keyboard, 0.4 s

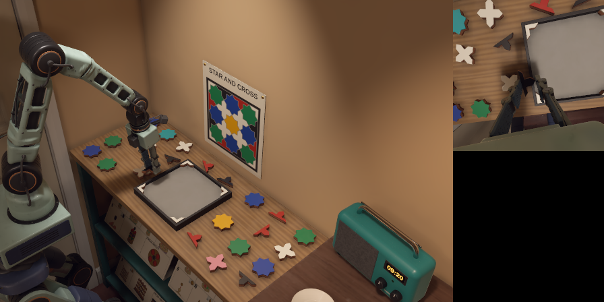R -253 1163 1391, 10 99 11, 73 0 -68, 34. Base. Camera 1241, 0 62 78, 100 0 0

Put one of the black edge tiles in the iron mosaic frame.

> d12 f12 s23 e5 x9
